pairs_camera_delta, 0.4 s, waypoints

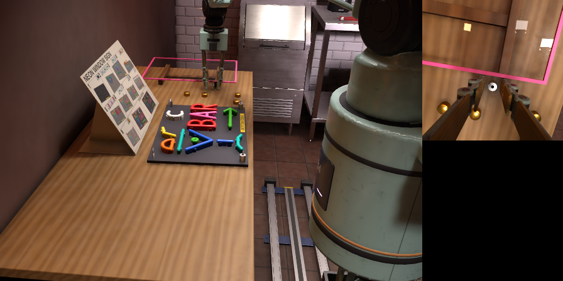R 6 -256 1848, -2 88 48, 100 4 -2, 37. Base. Camera 694, 2 -88 -48

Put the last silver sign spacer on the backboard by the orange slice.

position x=+0 y=+0 z=+0 grip=-28 | base forward=+0 left=+0 turn_left=+0.0
